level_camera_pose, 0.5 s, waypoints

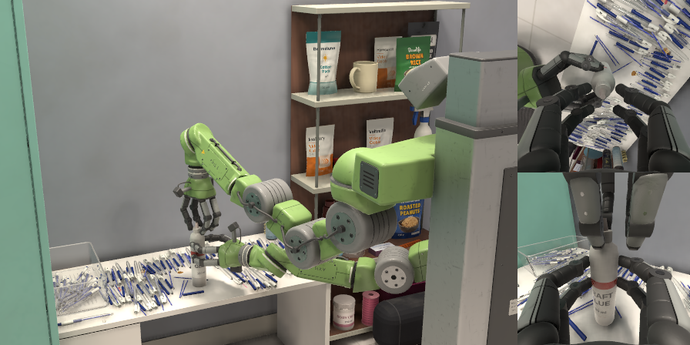R -173 751 1730, -85 8 53, 53 0 85, 34, tips 19 -24 146, 18 26 146, -18 25 146, -18 -24 146. L -170 692 1750, 1 100 -1, -73 1 68, 33, tips 18 24 146, 18 -25 146, -18 -22 146, -18 23 146. Camera 867, 0 29 96, 100 1 0
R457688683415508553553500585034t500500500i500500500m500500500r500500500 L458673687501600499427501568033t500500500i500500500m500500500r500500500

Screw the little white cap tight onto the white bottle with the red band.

R457688683415508553553500585019t500534483i499452472m499454473r499545474 L455669689500600500400500508032i500502500m500499500
